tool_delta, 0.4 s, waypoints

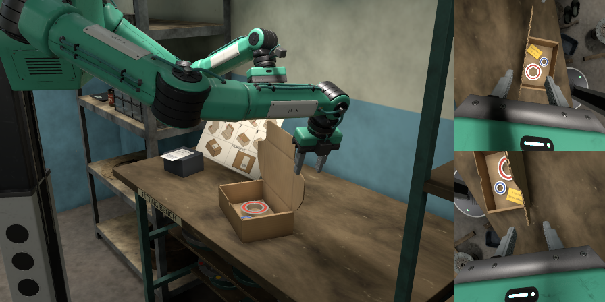R 206 435 1039, -13 94 31, 96 4 29, 50. L 126 330 1260, 9 90 -42, -96 -3 -28, 60. Base. Camera 669, -1 35 94, 100 1 0

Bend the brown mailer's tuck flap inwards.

R499499500500500500500 L493488510500500500500 B500500500
